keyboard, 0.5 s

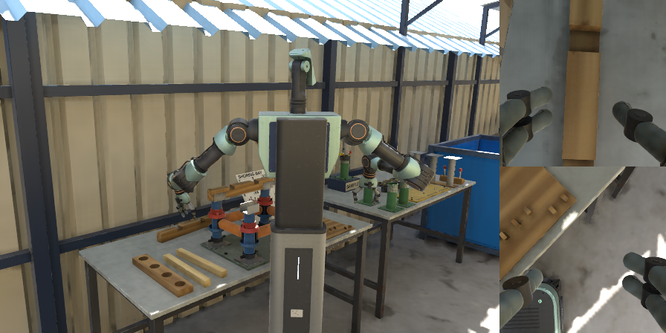R 591 630 2028, 1 96 29, 100 0 -3, 73, tips 0 -46 145, 12 45 147, -12 45 147. L -320 739 2111, 23 94 26, 75 0 -66, 54, tips 0 36 145, 12 -35 147, -12 -35 147. Base. Camera 827, 0 22 98, 100 -1 0

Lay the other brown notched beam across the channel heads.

R> x1 L> f17
